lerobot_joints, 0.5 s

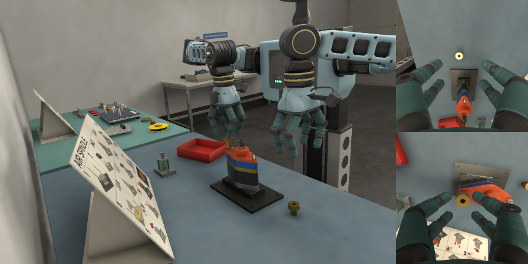R joints 104 11 -96 81 104 -89 -21, 471 17 1041, 0 0 -100, -1 100 0, 30, tips 18 -23 131, 19 23 131, -19 24 131, -19 -24 131. L joints 94 55 -81 96 -87 102 35, 494 266 1056, 0 0 -100, 99 -13 0, 59, tips 18 38 131, 19 -38 131, -19 -38 131, -19 38 131. Torso joints 712. Base. Camera 1025 597 1297, -58 -76 -30, -77 63 -11
{"right_j1.pos": 103.7, "right_j2.pos": 10.6, "right_j3.pos": -95.8, "right_j4.pos": 81.2, "right_j5.pos": 103.7, "right_j6.pos": -89.1, "right_j7.pos": -20.9, "right_grip.pos": 27, "right_thumb_x.pos": 18.4, "right_thumb_y.pos": -23.3, "right_thumb_z.pos": 130.9, "right_index_x.pos": 18.6, "right_index_y.pos": 23.1, "right_index_z.pos": 131.0, "right_middle_x.pos": -18.6, "right_middle_y.pos": 23.5, "right_middle_z.pos": 131.1, "right_ring_x.pos": -18.6, "right_ring_y.pos": -23.7, "right_ring_z.pos": 131.2, "left_j1.pos": 93.8, "left_j2.pos": 54.6, "left_j3.pos": -81.4, "left_j4.pos": 96.1, "left_j5.pos": -86.6, "left_j6.pos": 101.5, "left_j7.pos": 34.7, "left_grip.pos": 53, "left_thumb_x.pos": 18.3, "left_thumb_y.pos": 37.6, "left_thumb_z.pos": 130.8, "left_index_x.pos": 18.6, "left_index_y.pos": -37.7, "left_index_z.pos": 131.3, "left_middle_x.pos": -18.6, "left_middle_y.pos": -37.7, "left_middle_z.pos": 131.1, "left_ring_x.pos": -18.6, "left_ring_y.pos": 37.8, "left_ring_z.pos": 131.0, "t1.pos": 711.8, "forward.pos": 0.0, "left.pos": 0.0, "turn_left.pos": 0.0}

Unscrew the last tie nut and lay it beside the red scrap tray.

{"right_j1.pos": 107.6, "right_j2.pos": 12.7, "right_j3.pos": -101.1, "right_j4.pos": 82.9, "right_j5.pos": 107.7, "right_j6.pos": -85.3, "right_j7.pos": 47.3, "right_grip.pos": 27, "right_thumb_x.pos": 18.8, "right_thumb_y.pos": -23.6, "right_thumb_z.pos": 131.0, "right_index_x.pos": 18.6, "right_index_y.pos": 23.4, "right_index_z.pos": 130.9, "right_middle_x.pos": -18.6, "right_middle_y.pos": 24.3, "right_middle_z.pos": 130.6, "right_ring_x.pos": -18.6, "right_ring_y.pos": -23.6, "right_ring_z.pos": 131.3, "left_j1.pos": 93.8, "left_j2.pos": 54.6, "left_j3.pos": -81.4, "left_j4.pos": 96.2, "left_j5.pos": -86.6, "left_j6.pos": 101.5, "left_j7.pos": 34.7, "left_grip.pos": 53, "left_thumb_x.pos": 18.3, "left_thumb_y.pos": 37.7, "left_thumb_z.pos": 130.9, "left_index_x.pos": 18.6, "left_index_y.pos": -38.0, "left_index_z.pos": 131.3, "left_middle_x.pos": -18.6, "left_middle_y.pos": -38.0, "left_middle_z.pos": 131.1, "left_ring_x.pos": -18.6, "left_ring_y.pos": 38.1, "left_ring_z.pos": 131.0, "t1.pos": 711.7, "forward.pos": -0.1, "left.pos": -0.1, "turn_left.pos": 0.0}
